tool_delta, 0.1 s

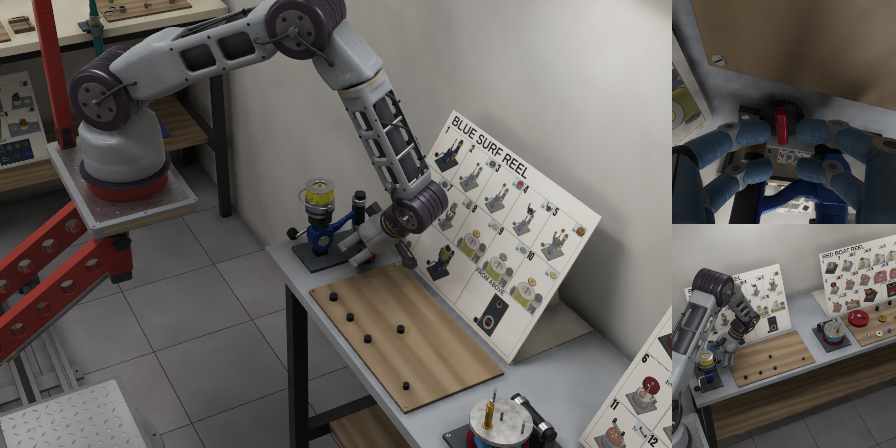R 57 1084 1465, -39 75 53, -72 11 -68, 19, tips 18 -18 130, 18 18 131, -18 17 131, -18 -18 131. Base. Camera 1105, 1 58 82, 100 -1 0

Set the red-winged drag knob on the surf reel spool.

R500500500500500500491t500505500i500495500m500495500r500505500
